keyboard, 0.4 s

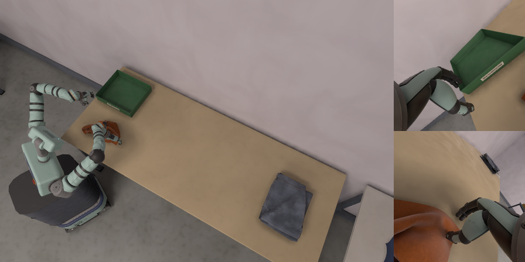R -570 1922 847, -5 100 2, 94 5 -33, 38, tips 13 14 104, 18 64 105, 4 64 106. L -753 1741 1101, 0 100 -1, -40 -1 -92, 50, tips 13 -8 104, 18 -70 105, 4 -71 105. Base. Camera 2741, 2 90 44, 100 -2 0

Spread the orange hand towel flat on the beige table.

R> a1 f2 w1 L> x1
